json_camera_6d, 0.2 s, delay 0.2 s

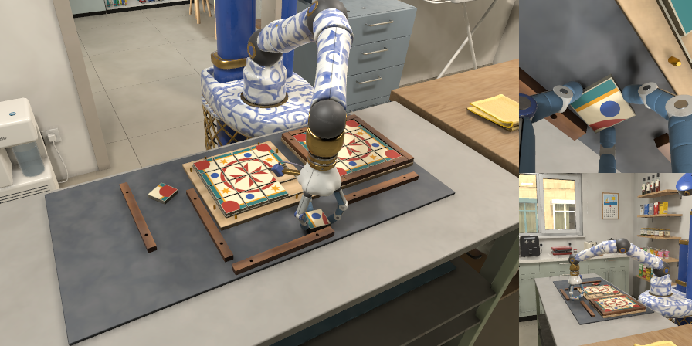R 125 97 955, -2 80 60, 67 -44 60, 50, tips 0 -35 147, 24 14 146, -30 21 147. Base. Camera 680, 1 -79 -61
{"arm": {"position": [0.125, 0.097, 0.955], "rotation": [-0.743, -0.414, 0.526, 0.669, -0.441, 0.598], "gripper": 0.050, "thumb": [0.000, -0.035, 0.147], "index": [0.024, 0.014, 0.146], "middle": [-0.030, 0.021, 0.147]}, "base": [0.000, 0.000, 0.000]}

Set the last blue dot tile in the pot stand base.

{"arm": {"position": [0.125, 0.096, 0.954], "rotation": [-0.743, -0.414, 0.525, 0.669, -0.442, 0.598], "gripper": 0.035, "thumb": [0.000, -0.024, 0.144], "index": [0.020, 0.011, 0.144], "middle": [-0.020, 0.010, 0.144]}, "base": [0.000, 0.000, 0.000]}
